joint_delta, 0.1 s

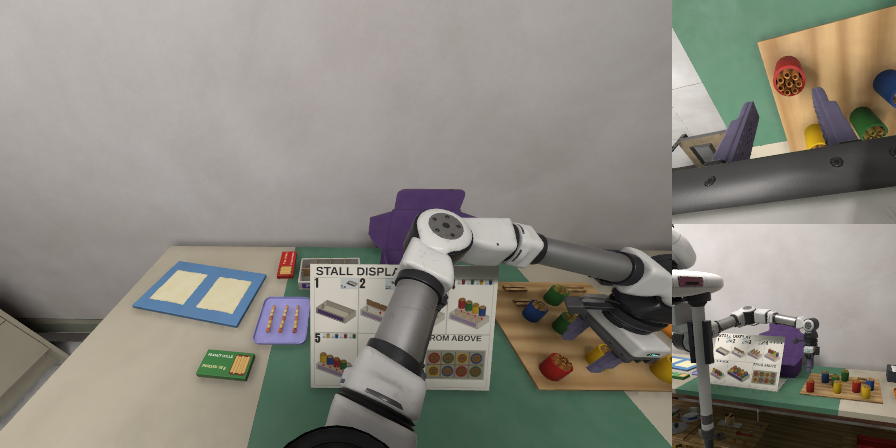R joints 23 104 97 84 75 84 -14, 488 -524 983, 0 0 -100, 100 -2 0, 54. Torso joints 673. Base. Camera 258 0 1481, 81 0 -58, 0 -100 0

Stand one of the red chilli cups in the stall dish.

R503486513494510492504500 B500500500
